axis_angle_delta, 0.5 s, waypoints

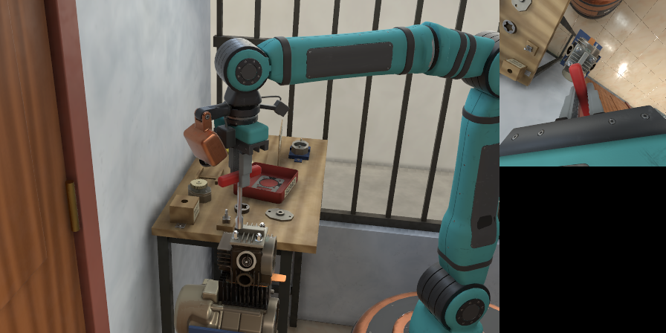R 604 170 236, 0 0 -100, -63 77 0, 18. Base. Camera 590 1138 712, 0 -91 -42, -100 -1 3

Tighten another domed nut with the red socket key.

position: 0.6 0.4 -0.2; rotation: 0.00 0.00 1.00 70.0; gripper: 0.0
base: 0.0 0.0 0.0
